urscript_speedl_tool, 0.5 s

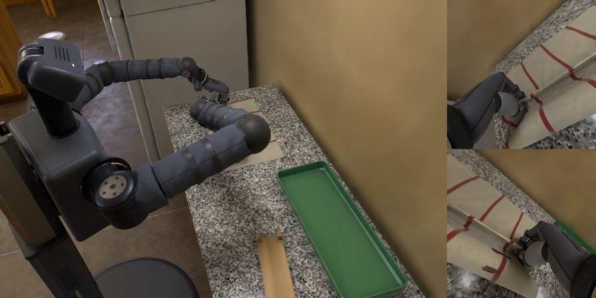R -25 894 1011, 0 100 0, 97 0 23, 0, tips 17 41 123, 21 55 124, 4 48 126, -13 47 122, -28 49 109. L -83 893 1255, 0 100 0, -97 0 -23, 0, tips 14 -38 124, 20 -51 126, 3 -49 125, -12 -47 122, -28 -49 110. Base. Camera 1723, -5 66 75, 100 8 0

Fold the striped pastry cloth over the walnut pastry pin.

speedl(in_tool([0.000, 0.037, -0.016, 0.00, 0.00, 0.00]), a=5) # right
rq_move(4) # right
set_thumb([-0.002, -0.120, 0.009]) # right
set_index([0.001, 0.102, 0.004]) # right
set_middle([-0.001, 0.110, 0.005]) # right
set_ring([0.002, 0.098, 0.002]) # right
set_little([-0.001, 0.098, -0.011]) # right
speedl(in_tool([0.000, -0.036, -0.016, 0.00, 0.00, 0.00]), a=5) # left
rq_move(46) # left
set_thumb([-0.002, 0.109, 0.012]) # left
set_index([0.002, -0.106, 0.007]) # left
set_middle([0.000, -0.091, 0.005]) # left
set_ring([-0.001, -0.088, -0.001]) # left
set_little([0.000, -0.084, -0.004]) # left
set_base([0.000, 0.000, 0.000])
